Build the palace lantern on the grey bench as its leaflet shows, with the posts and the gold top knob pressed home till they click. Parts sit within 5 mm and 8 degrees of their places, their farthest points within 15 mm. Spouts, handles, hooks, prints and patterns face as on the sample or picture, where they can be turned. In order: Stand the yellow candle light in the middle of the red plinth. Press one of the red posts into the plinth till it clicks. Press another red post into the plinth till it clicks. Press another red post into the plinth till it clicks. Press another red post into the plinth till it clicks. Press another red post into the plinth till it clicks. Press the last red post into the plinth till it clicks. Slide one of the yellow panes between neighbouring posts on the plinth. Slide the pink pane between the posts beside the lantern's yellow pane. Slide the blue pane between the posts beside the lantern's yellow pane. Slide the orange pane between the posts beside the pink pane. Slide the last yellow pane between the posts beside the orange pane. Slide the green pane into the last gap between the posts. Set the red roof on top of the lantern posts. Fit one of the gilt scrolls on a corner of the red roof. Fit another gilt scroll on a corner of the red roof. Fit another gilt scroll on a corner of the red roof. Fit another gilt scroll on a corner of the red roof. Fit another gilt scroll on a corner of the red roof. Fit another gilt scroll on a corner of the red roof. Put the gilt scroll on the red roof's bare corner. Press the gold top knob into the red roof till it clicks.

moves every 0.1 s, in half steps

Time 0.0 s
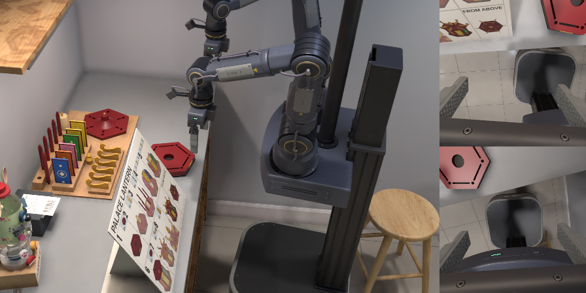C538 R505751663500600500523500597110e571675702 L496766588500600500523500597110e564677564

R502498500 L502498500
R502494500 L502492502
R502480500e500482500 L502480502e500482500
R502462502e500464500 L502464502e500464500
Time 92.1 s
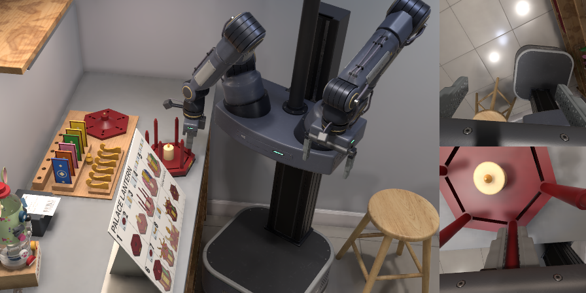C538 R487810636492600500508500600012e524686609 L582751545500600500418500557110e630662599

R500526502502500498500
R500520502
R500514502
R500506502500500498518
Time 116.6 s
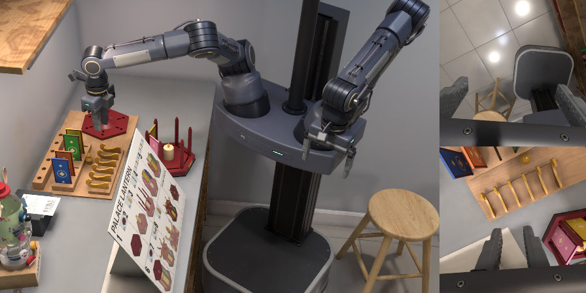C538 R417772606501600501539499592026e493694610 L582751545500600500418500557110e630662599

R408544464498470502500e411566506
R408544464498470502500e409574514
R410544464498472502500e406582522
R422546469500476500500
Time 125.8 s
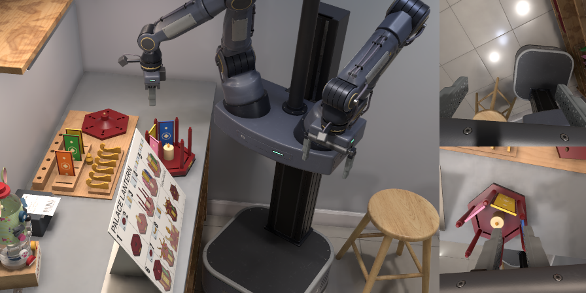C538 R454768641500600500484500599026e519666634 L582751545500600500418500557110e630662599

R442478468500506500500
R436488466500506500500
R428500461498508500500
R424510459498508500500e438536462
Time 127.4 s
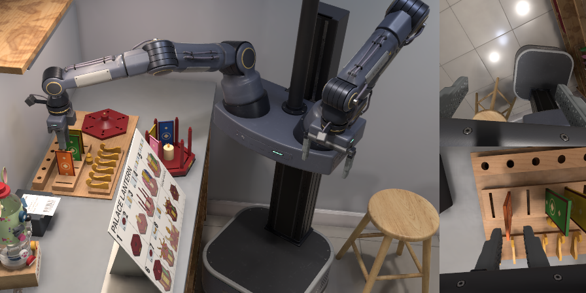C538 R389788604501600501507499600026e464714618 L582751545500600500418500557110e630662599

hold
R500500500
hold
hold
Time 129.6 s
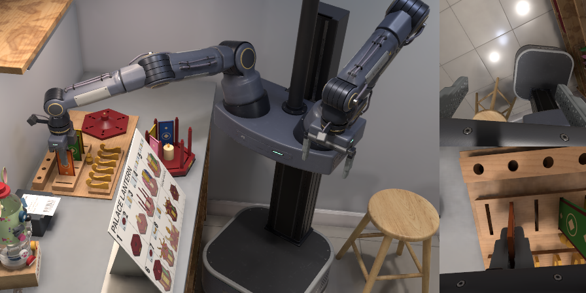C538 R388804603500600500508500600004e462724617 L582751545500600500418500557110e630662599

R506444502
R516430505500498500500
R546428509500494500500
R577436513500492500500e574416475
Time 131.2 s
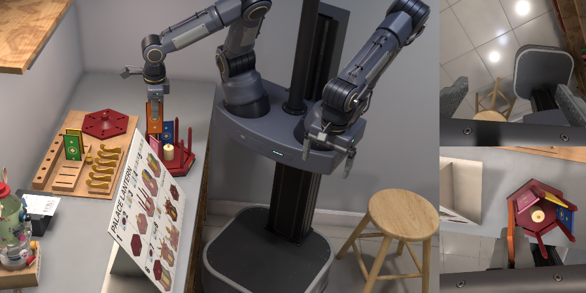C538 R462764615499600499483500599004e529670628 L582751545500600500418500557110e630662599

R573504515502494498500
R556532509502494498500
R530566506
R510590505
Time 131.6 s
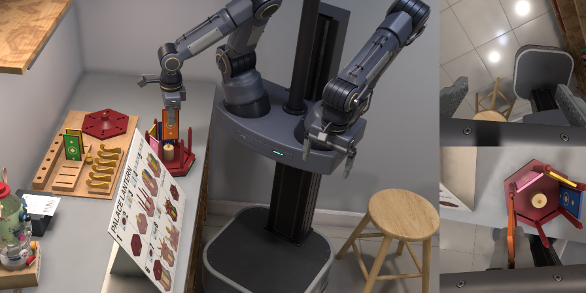C538 R472771617500600501480499598004e536669631 L582751545500600500418500557110e630662599

R502602502e449524453
R500604502e443530448
R500592504e441530454
R500574504e448526467
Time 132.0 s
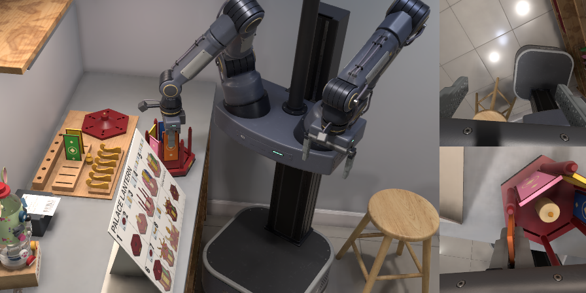C538 R473796617500600501480499598004e524676620 L582751545500600500418500557110e630662599

R502546502e465516480
R502522502e483508491
R500508502e492504496
hold
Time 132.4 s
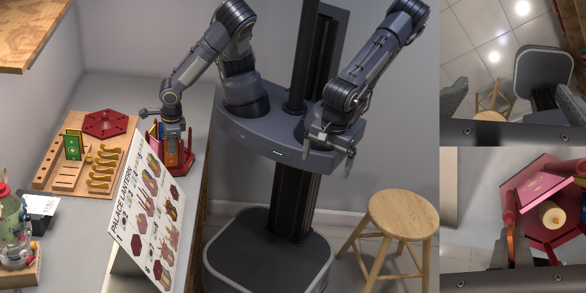C538 R473801617500600501480499598004e518678617 L582751545500600500418500557110e630662599

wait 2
R500500500
R500504500
R500508502
R500510502
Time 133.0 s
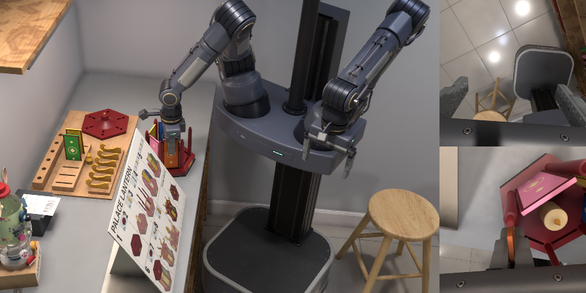C538 R473802617500600501480499598004e518679616 L582751545500600500418500557110e630662599

R500510502
R500510502
R500498502
R500494502
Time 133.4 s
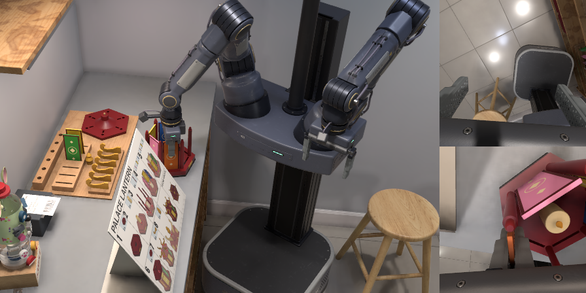C538 R473803617500600501480499598004e516680616 L582751545500600500418500557110e630662599

hold
hold
hold
hold
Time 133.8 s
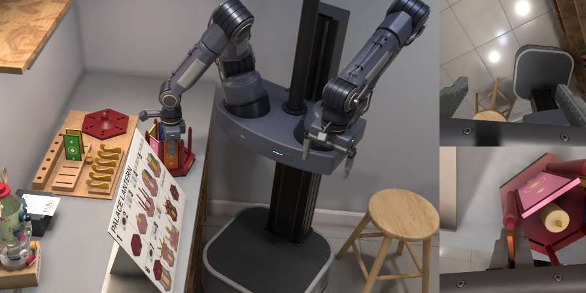C538 R473803617500600501480500598004e516680616 L582751545500600500418500557110e630662599

hold
hold
R500500502
hold
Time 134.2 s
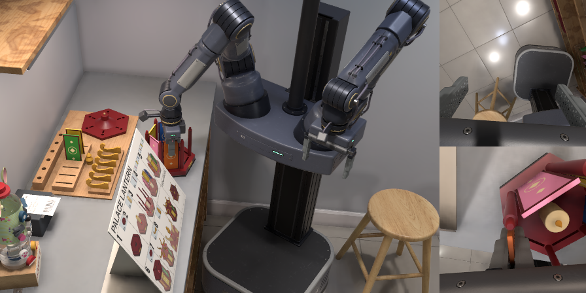C538 R473803617500600501480500598004e516680616 L582751545500600500418500557110e630662599

R498502502
hold
hold
R500500500
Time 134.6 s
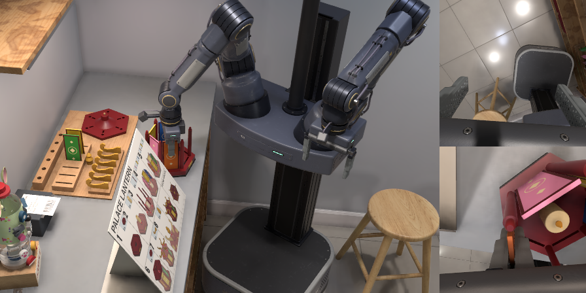C538 R472803617501600501480500598004e516680616 L582751545500600500418500557110e630662599

hold
R502500500
R502500502498500502500
R502500504
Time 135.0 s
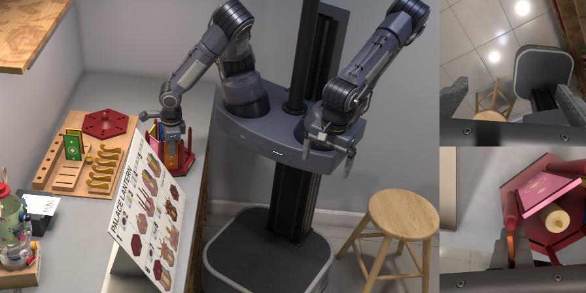C538 R473803617500600501480499598004e517680616 L582751545500600500418500557110e630662599

hold
R498498504
R498498502
R498500500
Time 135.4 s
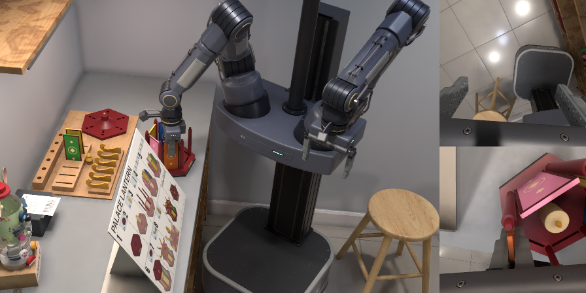C538 R473803617500600500480500598004e516679616 L582751545500600500418500557110e630662599

R498504500
R500506500
R500508502
R500510502
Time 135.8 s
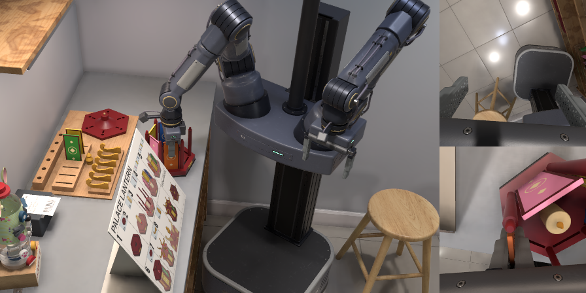C538 R473804617500600500480500598004e515680615 L582751545500600500418500557110e630662599

R500512502
R500508502
R500504502500500500522
R500502502
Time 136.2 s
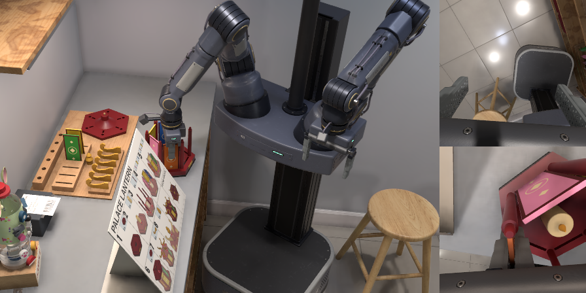C538 R473806617500600500480500598004e514681615 L582751545500600500418500557110e630662599

hold
R500500502
hold
R500500502
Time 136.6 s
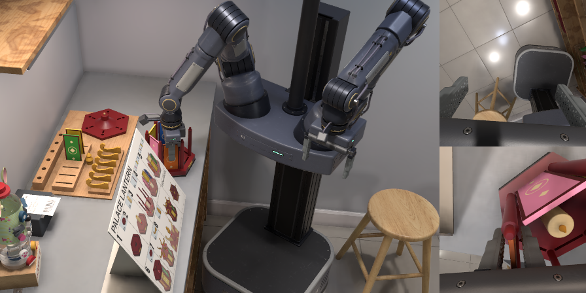C538 R472807617500600500480500598026e513681615 L582751545500600500418500557110e630662599

hold
hold
hold
R500484502
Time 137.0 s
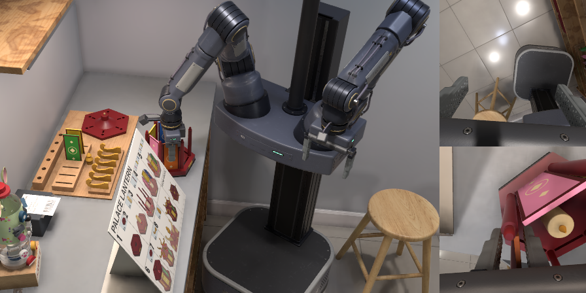C538 R472807617500600500480500598026e513681615 L582751545500600500418500557110e630662599

R500466502
R498442502
R494418504e556470534
R488406505e558470538
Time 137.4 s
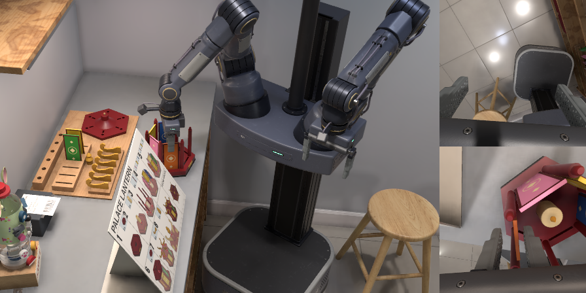C538 R472794617500600500480500598026e522676620 L582751545500600500418500557110e630662599

R482408505500502500500e544474537
R474414506e528480530
R465420508500504500500
R455432511500504500500
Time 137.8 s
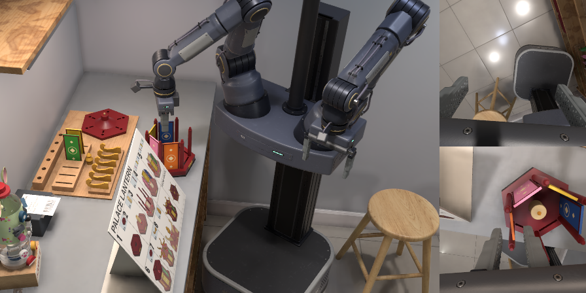C538 R466776618500600500482500598026e529670627 L582751545500600500418500557110e630662599

R445442513500506500500
R441460512502506500500
R435472514502506500500
R429486516500506500500
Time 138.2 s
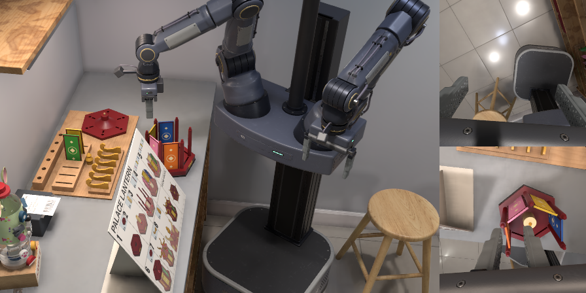C538 R453766620500600501486499599026e522670628 L582751545500600500418500557110e630662599

R423498519498508500500e433516484
R415512519498508500500
R411522518500508500500
R403532520500510502500
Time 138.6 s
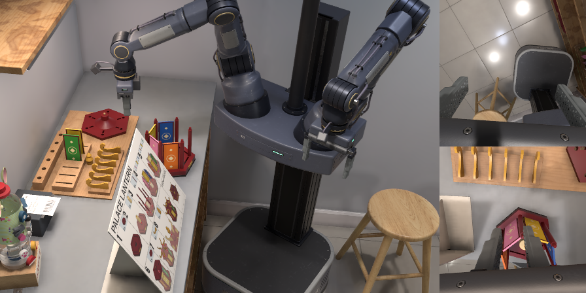C538 R435768624501600500492500600026e505675625 L582751545500600500418500557110e630662599

R400538522500510502500
R398540522500510502500e405558486
R396542522500510502500e406564490
R399542520498510502500e408568500
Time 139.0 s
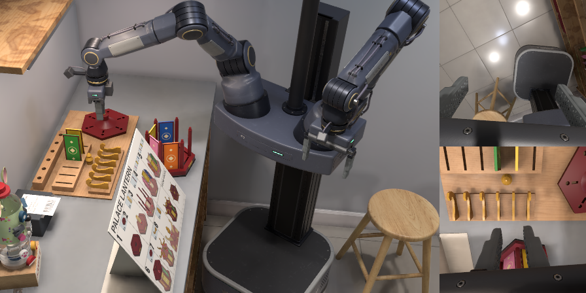C538 R412777629500600501500499600026e484687622 L582751545500600500418500557110e630662599

R403540520498510500500
R415540517500508500500
R431540514500506502500
R457534509500504502500
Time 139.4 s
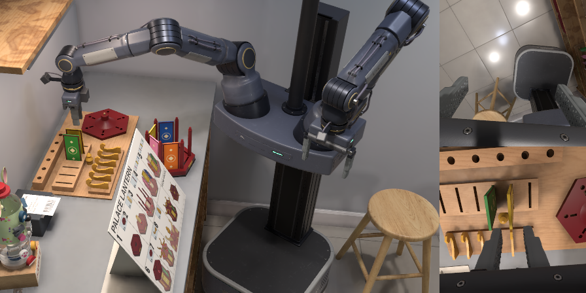C538 R393786632501600501506499600026e466701625 L582751545500600500418500557110e630662599

R482522503
R496510500
hold
hold
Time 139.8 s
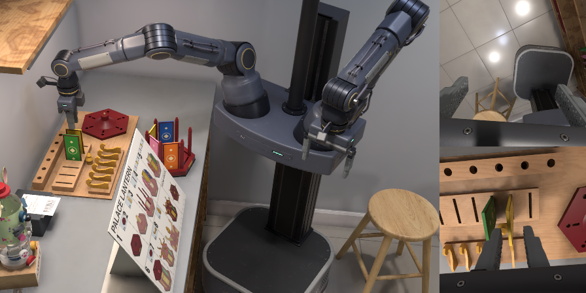C538 R391789633500600501507499600026e464704626 L582751545500600500418500557110e630662599

hold
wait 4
R502506500498502500500
R502516498
R502534500
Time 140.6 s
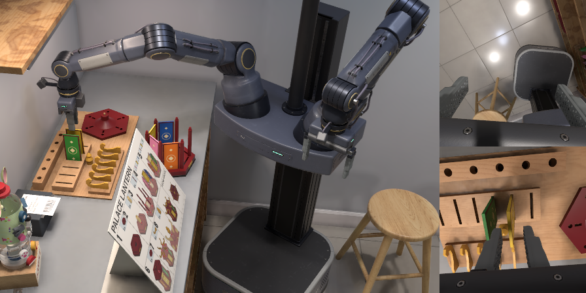C538 R391791632500600500508500600026e464705626 L582751545500600500418500557110e630662599

R502550500
R502556502e491534487
R502550502
R502538502
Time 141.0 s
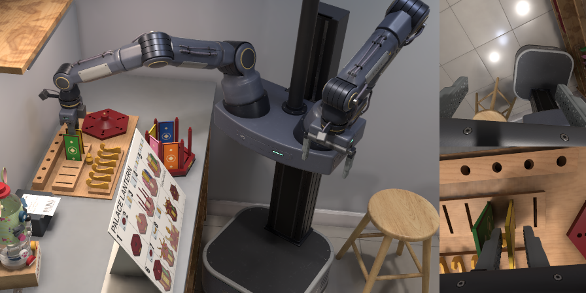C538 R391803632500600500508500600026e461711624 L582751545500600500418500557110e630662599

R502522500500500502474
R502508500
R502502500
hold
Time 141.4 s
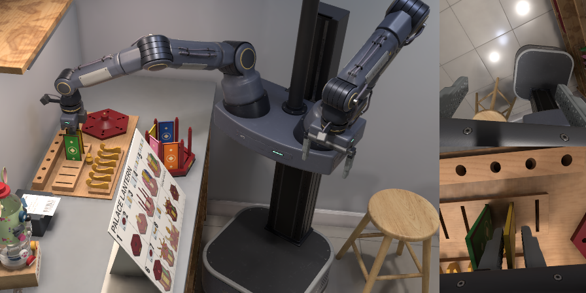C538 R391806632500600500508500600014e461713624 L582751545500600500418500557110e630662599

hold
hold
hold
hold
R502486500
